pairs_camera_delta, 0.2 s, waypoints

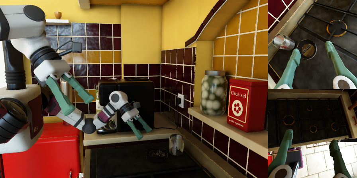R -137 35 493, 61 79 2, -17 16 -97, 100. L 47 203 919, 61 76 -22, -52 18 -83, 70. Camera 1409, 0 -99 -16

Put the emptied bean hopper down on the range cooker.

done
